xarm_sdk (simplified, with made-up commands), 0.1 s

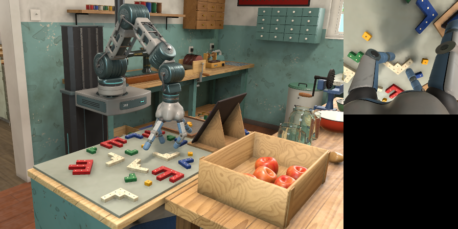R 568 -158 61, -1 1 -100, 100 -1 -1, 47, tips 0 -33 158, 124 0 138, 0 33 157, -124 0 138. Base. Camera 1306 -1052 507, -61 74 -28, 77 64 3
arm.set_servo_cartesian([568.1, -157.7, 61.0, -179.5, -0.4, 89.6])
arm.set_gripper_position(248)
arm.move_thumb(0.0, -32.8, 157.5)
arm.move_index(124.3, 0.0, 137.9)
arm.move_middle(0.0, 33.1, 157.4)
arm.move_ring(-124.0, 0.0, 138.2)
base.move(0.0, 0.0, 0.0)

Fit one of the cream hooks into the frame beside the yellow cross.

arm.set_servo_cartesian([588.0, -179.4, 57.9, -179.8, -0.1, 89.5])
arm.set_gripper_position(251)
arm.move_thumb(0.0, -33.4, 158.0)
arm.move_index(124.6, 0.0, 138.3)
arm.move_middle(0.0, 33.4, 157.5)
arm.move_ring(-124.3, 0.0, 138.4)
